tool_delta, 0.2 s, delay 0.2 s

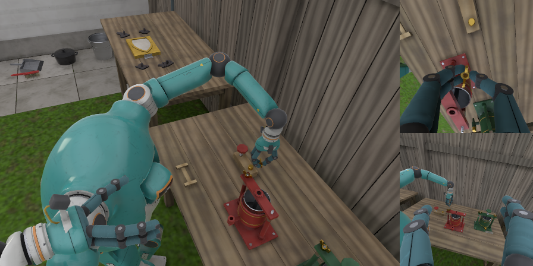R -102 457 273, 84 10 53, 54 -21 -82, 126, tips 0 -75 146, 12 74 147, -12 74 147. L 286 825 693, -1 100 0, 100 1 5, 7, tips 0 13 145, 12 -10 147, -12 -12 146. Base. Camera 1794, 3 70 72, 100 -5 0

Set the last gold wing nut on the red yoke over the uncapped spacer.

R500500500500500500500 L377505479500499478493t500492497i500506498m500507497
